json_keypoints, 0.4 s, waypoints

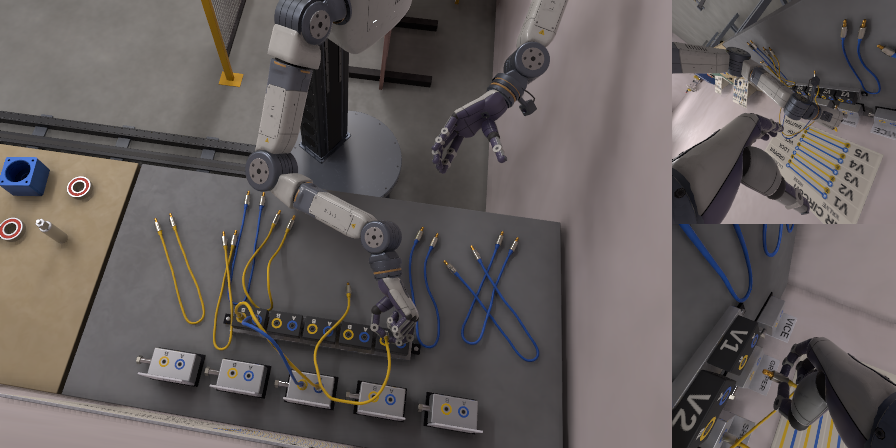R 628 -587 114, 21 -90 -37, 97 23 0, 1, tips 17 35 105, 21 57 109, 7 45 62, -10 44 55, -22 42 50. L 540 -250 330, 55 -84 2, 71 48 52, 96, tips 15 12 123, 21 -106 124, 4 -106 125, -13 -107 122, -28 -104 102. Base. Camera 680 -779 1184, -27 28 -92, 74 67 -1
{"right": {"points": [602.7, -478.5, 158.8, 618.0, -589.3, 114.0, 638.3, -584.5, 114.0], "thumb": [16.9, 35.4, 105.3], "index": [21.4, 57.3, 108.5], "middle": [6.5, 45.2, 61.8], "ring": [-9.8, 44.1, 54.9], "little": [-22.3, 42.1, 50.0]}, "left": {"points": [473.9, -149.9, 327.6, 580.7, -222.6, 360.5, 498.8, -277.8, 299.7], "thumb": [15.0, 12.0, 123.1], "index": [21.1, -105.7, 124.2], "middle": [4.0, -106.2, 125.3], "ring": [-12.6, -106.9, 121.6], "little": [-28.2, -104.4, 102.2]}, "base": [0.0, 0.0, 0.000]}

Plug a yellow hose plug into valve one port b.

{"right": {"points": [607.0, -491.1, 144.1, 622.7, -601.7, 99.2, 642.2, -597.1, 99.2], "thumb": [19.0, 45.9, 99.5], "index": [20.9, 47.4, 102.6], "middle": [6.5, 45.2, 62.4], "ring": [-10.1, 43.5, 55.6], "little": [-22.1, 42.5, 50.9]}, "left": {"points": [473.9, -150.0, 327.6, 580.6, -222.7, 360.6, 498.7, -277.9, 299.7]}, "base": [-0.1, 0.0, 0.000]}
